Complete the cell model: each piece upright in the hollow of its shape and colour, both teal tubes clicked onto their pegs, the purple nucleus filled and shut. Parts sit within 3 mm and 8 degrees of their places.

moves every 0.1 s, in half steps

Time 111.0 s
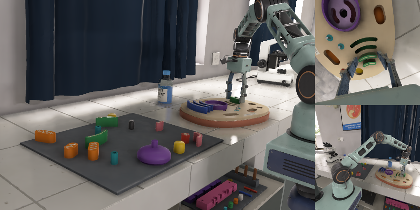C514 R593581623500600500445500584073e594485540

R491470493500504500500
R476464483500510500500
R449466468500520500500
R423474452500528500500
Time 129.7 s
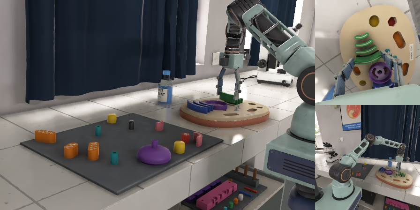C514 R583578617500600499554500416095e570489532

hold
R500502500
hold
hold
R500502500
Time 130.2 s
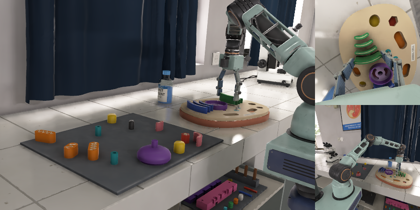C514 R583579616500600500554500416095e570489532

R500506500
R502508500500502500500
R502508500
R500508500
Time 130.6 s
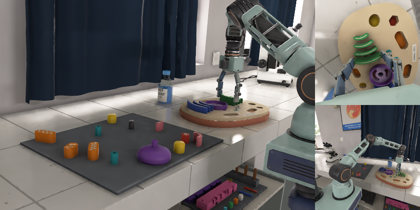C514 R583581617500600500554500416095e570490533

R500508500
R500508500
R500508500
R500508500
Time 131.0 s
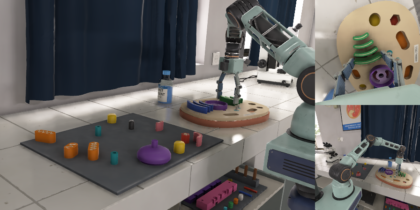C514 R583583617500600500554500416095e570490533

R500508500
R500506500
R500504500
hold
hold
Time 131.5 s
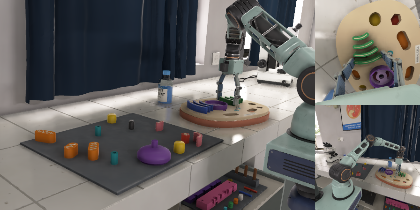C514 R583583617500600500554500416095e570491533

R500502500500500500510
R500502500500500500509
hold
hold
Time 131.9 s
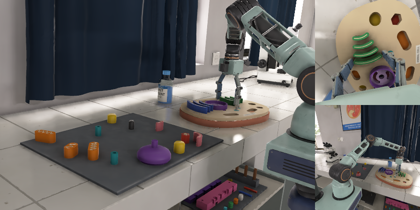C514 R583584617499600500554500416104e570490533

R500494500
R500482500
R493470491500498500500
R478462476500496500500
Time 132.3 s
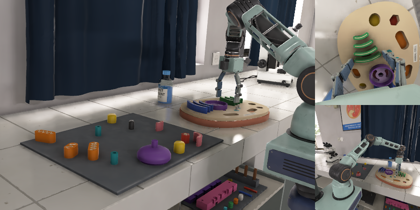C514 R583580616499600500554500416104e570489532

R458466455500494498500
R436474437500492498500
R424484424498490500460e461462428
R418490415498488500460e464464424
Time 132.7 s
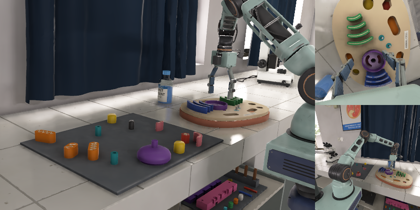C514 R570575603500600500559500419104e564480519

R417492413500486500460e470466420
R415494411498486500460
R415498413498488500460
R415500413498488500469
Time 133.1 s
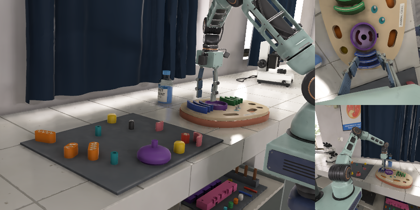C514 R551574584500600500567500426057e558473501

R417500413498488500500
R415498413500488500500
R413500410500488500500e487488434
R413500410498488500500e486494440
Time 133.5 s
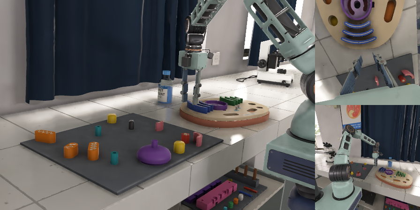C514 R533573564500600500574500432041e556469486

R417500413498486500500e490496447
R417500413498486502500e491498449
R415500411498488502500
R413502410500488500500
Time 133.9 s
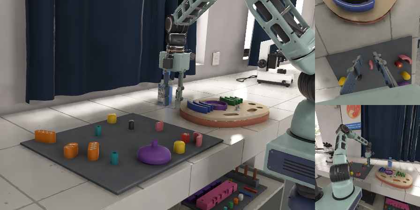C514 R515573545500600500580500440041e553469475

R415502411500488500500
R415500411498486502500
R417500413498486502500
R417500413500488500500e480522460
